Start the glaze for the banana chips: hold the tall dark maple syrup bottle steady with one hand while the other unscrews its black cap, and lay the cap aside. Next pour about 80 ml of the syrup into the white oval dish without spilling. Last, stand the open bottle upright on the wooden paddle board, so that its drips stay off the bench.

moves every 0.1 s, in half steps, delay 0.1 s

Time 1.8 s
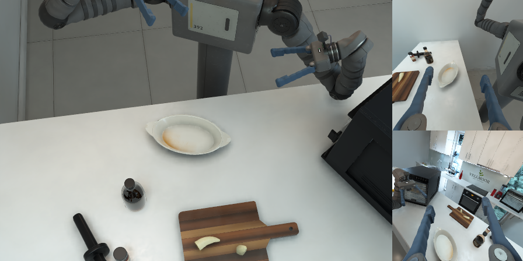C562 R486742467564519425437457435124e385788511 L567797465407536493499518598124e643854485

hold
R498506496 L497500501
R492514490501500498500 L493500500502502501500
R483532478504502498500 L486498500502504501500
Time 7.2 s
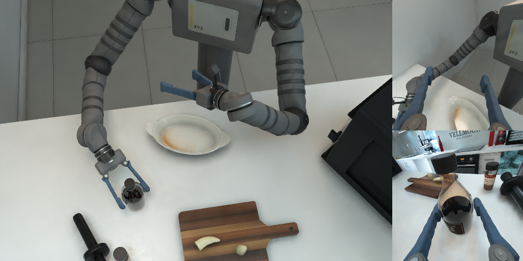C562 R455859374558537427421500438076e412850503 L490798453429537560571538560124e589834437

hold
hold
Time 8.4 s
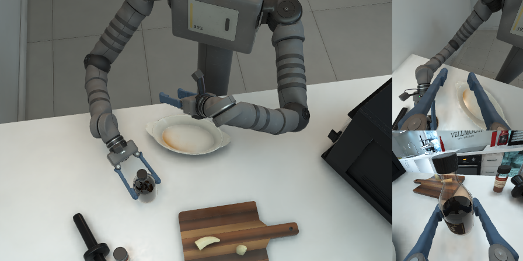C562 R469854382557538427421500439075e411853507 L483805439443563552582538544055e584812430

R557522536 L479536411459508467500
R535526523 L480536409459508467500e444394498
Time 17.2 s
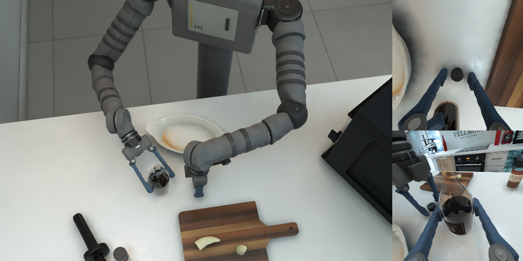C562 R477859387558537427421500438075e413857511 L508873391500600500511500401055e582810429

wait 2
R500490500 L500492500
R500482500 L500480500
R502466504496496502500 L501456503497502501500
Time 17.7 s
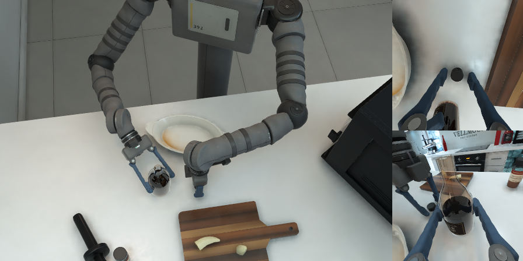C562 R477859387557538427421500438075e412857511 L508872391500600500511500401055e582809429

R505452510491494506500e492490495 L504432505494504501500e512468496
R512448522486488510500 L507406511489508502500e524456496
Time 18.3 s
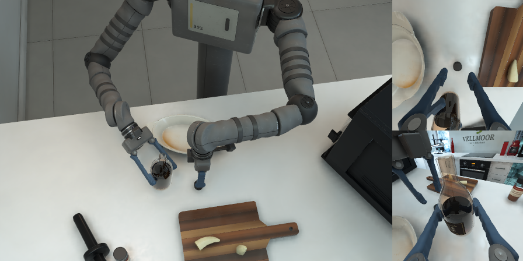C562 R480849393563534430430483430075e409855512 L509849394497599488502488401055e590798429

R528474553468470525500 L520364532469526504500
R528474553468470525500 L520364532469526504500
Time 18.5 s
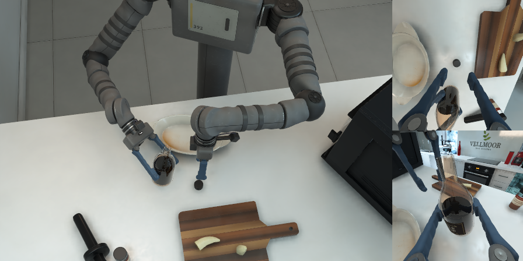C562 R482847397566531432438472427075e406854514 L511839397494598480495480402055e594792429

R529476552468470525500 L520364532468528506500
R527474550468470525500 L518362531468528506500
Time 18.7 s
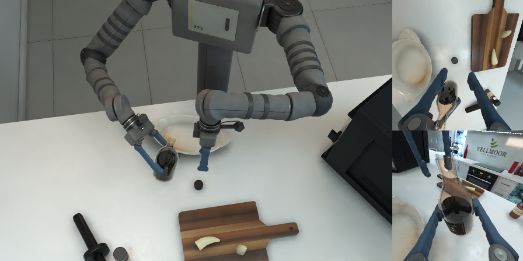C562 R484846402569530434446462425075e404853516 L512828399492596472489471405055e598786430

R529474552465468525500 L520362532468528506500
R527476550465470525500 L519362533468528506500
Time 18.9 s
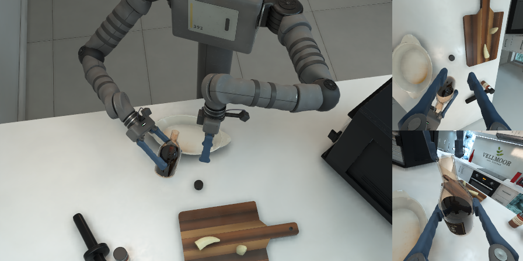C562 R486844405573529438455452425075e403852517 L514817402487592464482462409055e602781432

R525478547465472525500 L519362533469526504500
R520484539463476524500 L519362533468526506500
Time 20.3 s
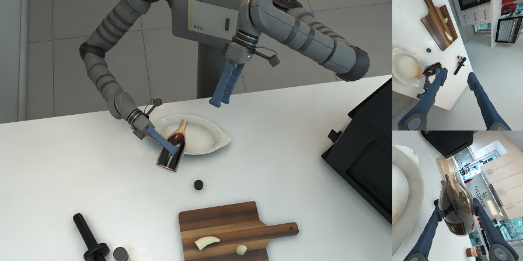C562 R489845409575511435491404474075e403857524 L520767414465571439460430441055e616760443

L499500502
R500498500497500501500
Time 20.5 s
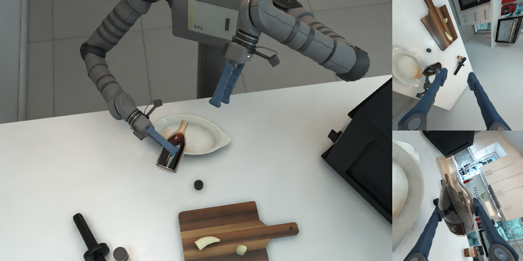C562 R489845409575510435492403476075e403857524 L520767414465571439460430441055e616760443

hold
hold
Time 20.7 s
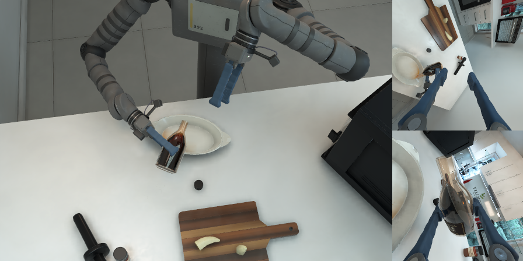C562 R489845409575510434492403476075e403857524 L520767414465571439460430441055e616760443

L500500500
hold
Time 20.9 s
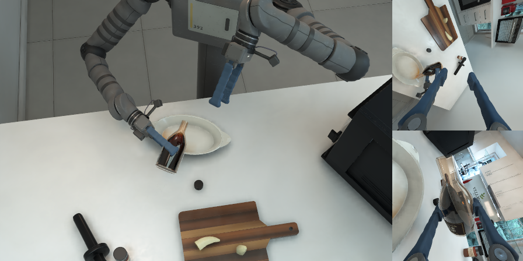C562 R489845409575510434492403477075e404857524 L520767414465571439460430441055e616760443

R501498503
R500498507
R502498511
R505498515
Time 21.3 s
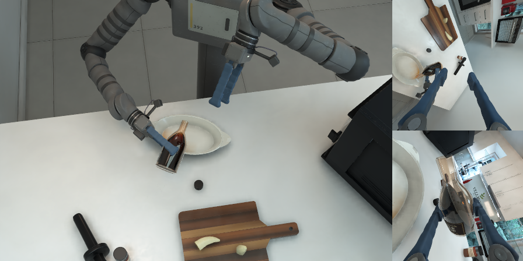C562 R489845409575510434492403477075e403857525 L520767414465571439460430441055e616760443

R505496515
R505496515
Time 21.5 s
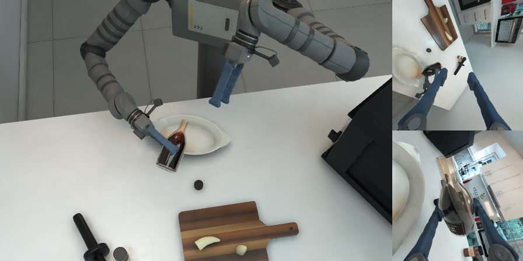C562 R489845410575510434492403477075e403857526 L520767414465571439460430441055e616760443

hold
hold
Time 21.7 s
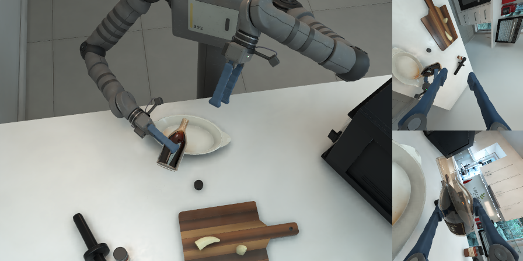C562 R490845412575510434492403476075e403857526 L520767414465571439460430441055e616760443

hold
hold
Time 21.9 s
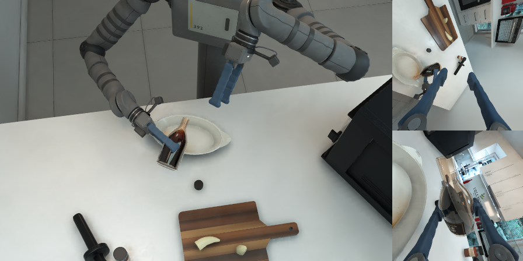C562 R490845412575510434492403476075e403857527 L520767414465571439460430441055e616760443

R499496497488500504500
R498494496479500508500
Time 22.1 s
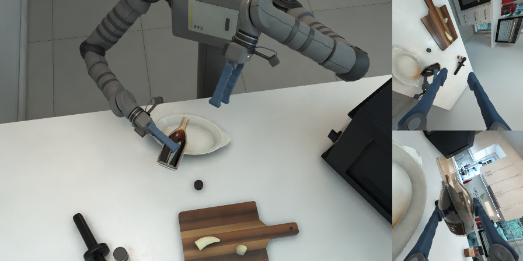C562 R490845412575510434492403477075e403857527 L520767414465571439460430441055e616760443

R499486494472500511500
R498478496469500511500
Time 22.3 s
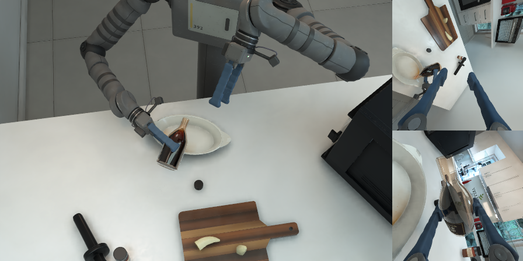C562 R490845412575507434494402483075e404858527 L520767414465571439460430441055e616760443

R499476497475500510500
R498480499481502507500
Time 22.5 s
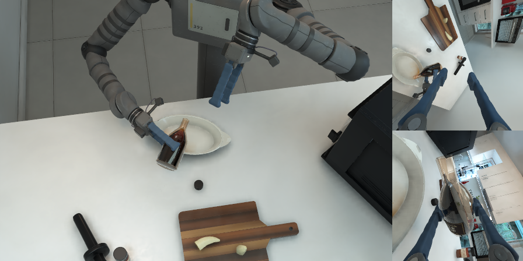C562 R490843411575504434497400491075e404859527 L520767414465571439460430441055e616760443

R500484500488502504500
R500488500491500504500
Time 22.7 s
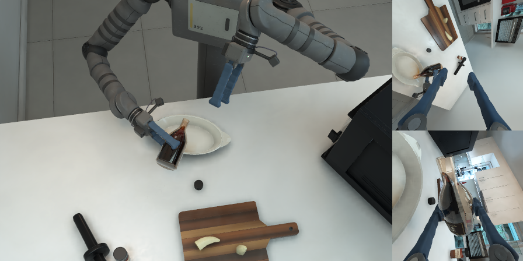C562 R489842411574502433499400496075e404859527 L520767414465571439460430441055e616760443

hold
R500494500
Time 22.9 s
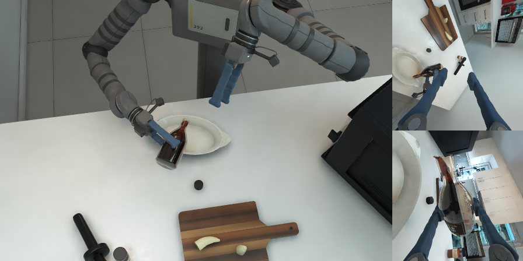C562 R490841411574501433500400498075e405860527 L520767414465571439460430441055e616760443

R500496500497500501500
R500496500
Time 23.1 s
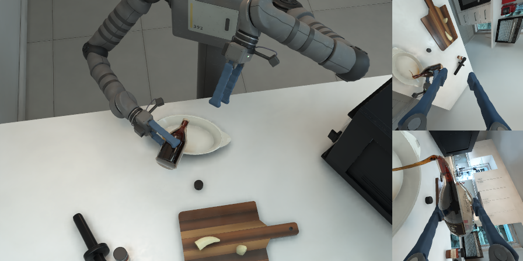C562 R490841411574501433500400499075e405860527 L520767414465571439460430441055e616760443

R500496500497500501500
R500494500
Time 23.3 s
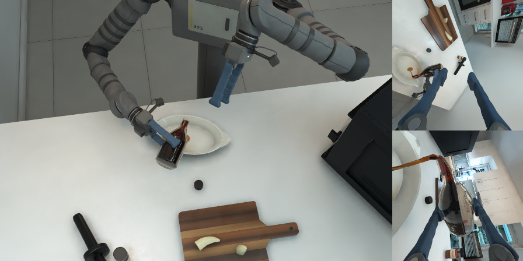C562 R490841411574500433500400500075e405860527 L520767414465571439460430441055e616760443

hold
R500494500499500502500
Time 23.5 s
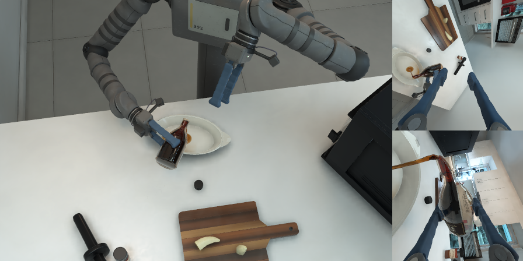C562 R489840411574500433500400500075e405860527 L520767414465571439460430441055e616760443

hold
R500496500497500501500
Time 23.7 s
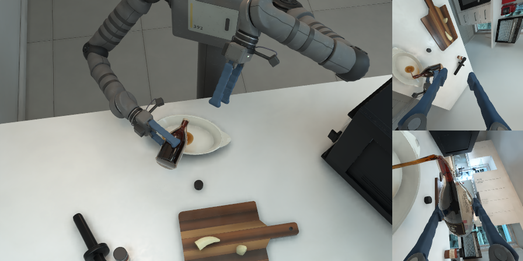C562 R489840411574500433501400501075e405860527 L520767414465571439460430441055e616760443

R500496500497500501500
R500496500497500501500
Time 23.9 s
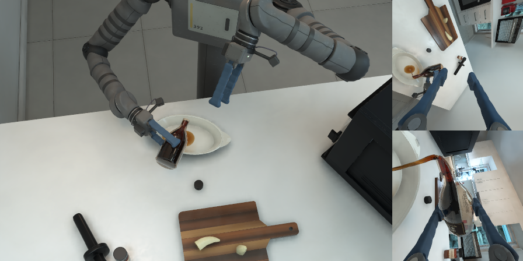C562 R489840411574500433501400501075e405860527 L520767414465571439460430441055e616760443

hold
R502496501497500501500
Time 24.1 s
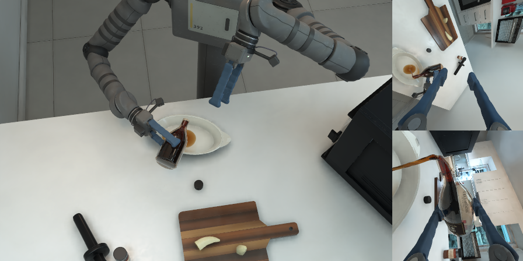C562 R489840411574500433501400502075e405860527 L520767414465571439460430441055e616760443

hold
R500496500
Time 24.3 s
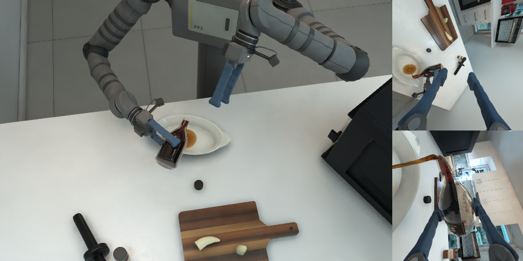C562 R490840411574499433501400502075e405860527 L520767414465571439460430441055e616760443

R500496500497500501500
hold
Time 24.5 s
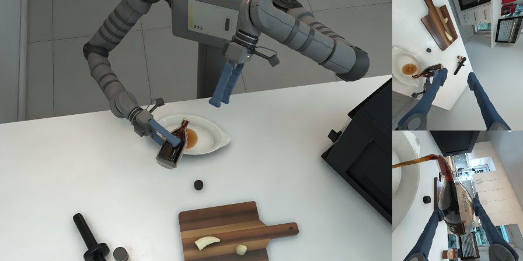C562 R490840411574499433501400503075e405860527 L520767414465571439460430441055e616760443

R499496502
R499496502499500502500
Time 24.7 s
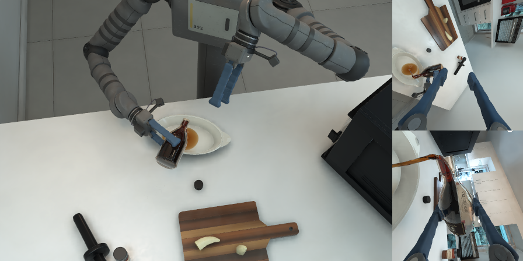C562 R490839411574499433501400504075e405860527 L520767414465571439460430441055e616760443

R500494500
R500494500497500501500
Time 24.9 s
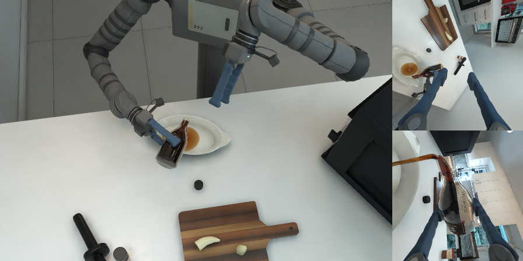C562 R489839411574499433502400504075e405860527 L520767414465571439460430441055e616760443

hold
hold
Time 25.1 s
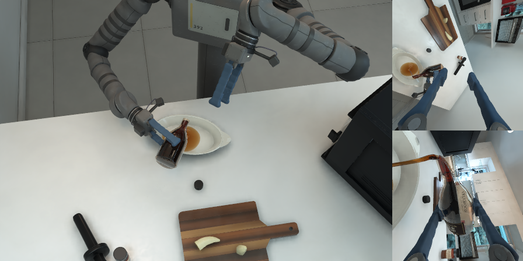C562 R490839411574499433502400504075e405860527 L520767414465571439460430441055e616760443

R500498500
hold
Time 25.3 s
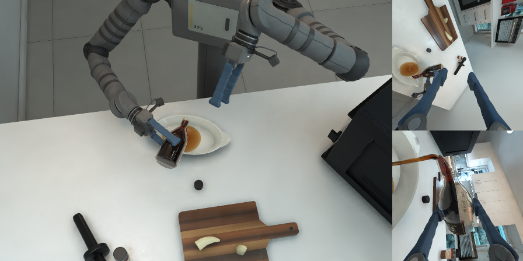C562 R489839411574498433502400505075e405860528 L520767414465571439460430441055e616760443

hold
hold
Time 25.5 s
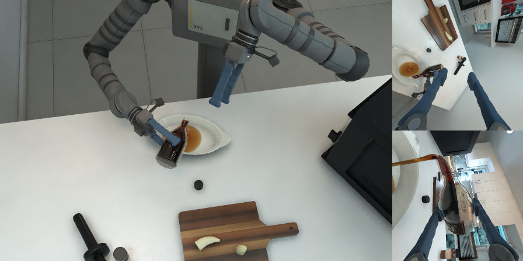C562 R490839411574498433502400505075e406860527 L520767414465571439460430441055e616760443

R500498500499500502500
R500496500
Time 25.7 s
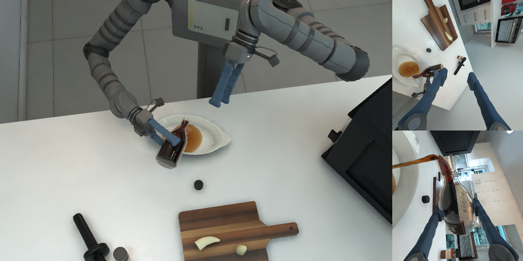C562 R490839411574498433502400505075e406860527 L520767414465571439460430441055e616760443

hold
R500494500497500501500
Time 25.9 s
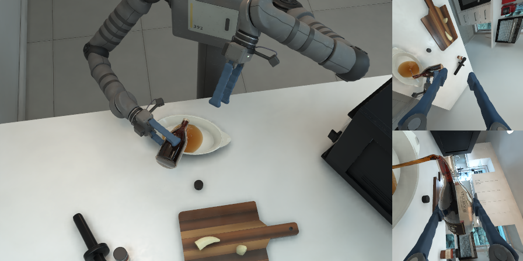C562 R490839411574498433502400505075e405860527 L520767414465571439460430441055e616760443

hold
hold
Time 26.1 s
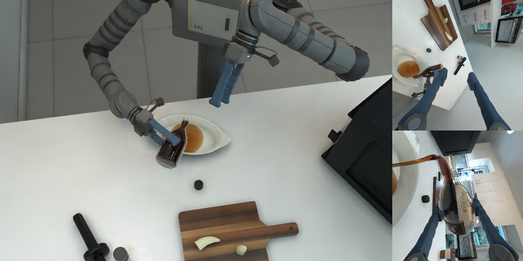C562 R490839411574498433502400506075e405860527 L520767414465571439460430441055e616760443

R500506500507500497500
R500516500516500494500
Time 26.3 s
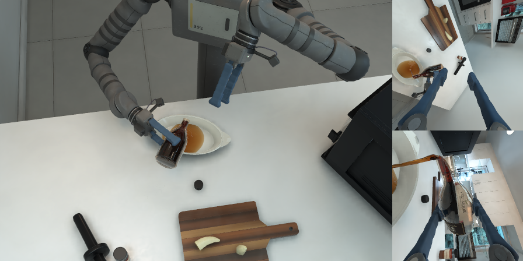C562 R490839411574498433502400506075e406860527 L520767414465571439460430441055e616760443

R499528502527500491500
R501534503534500488500
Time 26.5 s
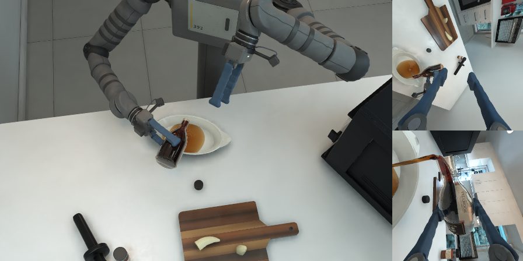C562 R490840411574499433501400502075e405860527 L520767414465571439460430441055e616760443

R501528503531500489500
R501518503525500490500
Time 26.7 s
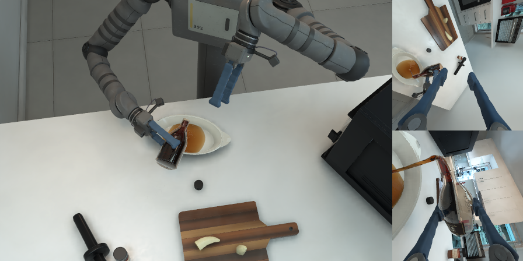C562 R490843411574503433498400492075e404859527 L520767414465571439460430441055e616760443

hold
hold
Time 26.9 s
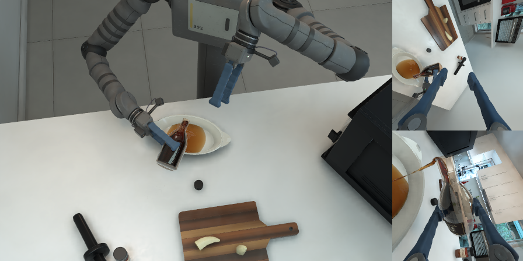C562 R490845411575506434495401485075e403858527 L520767414465571439460430441055e616760443

R500500500503500499500
R500498500
